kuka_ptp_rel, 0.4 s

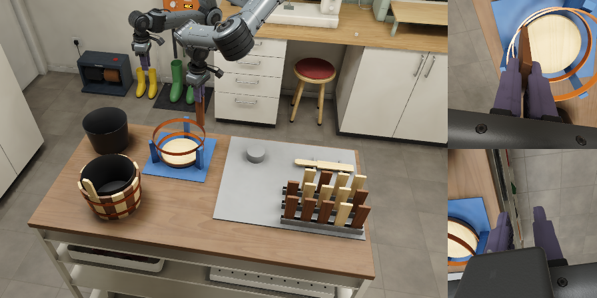R joints -18 -1 2 124 0 -106 43, 320 -260 280, 0 0 -100, -72 -70 0, 25. L joints 76 23 -113 119 -71 -25 113, 288 88 284, 0 0 -100, 95 32 0, 10. Torso joints 756. Base. Camera 996 1061 1155, -47 -55 -69, -76 65 1

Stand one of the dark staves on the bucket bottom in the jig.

R: PTP_REL {A1 -0.03, A2 -0.01, A3 -0.03, A4 -0.18, A5 0.00, A6 0.21, A7 0.03}
L: PTP_REL {A1 2.27, A2 -7.00, A3 -1.64, A4 -4.65, A5 1.79, A6 3.41, A7 0.98}
L: GRIP(8.5)
SET_torso({t1 1.2})
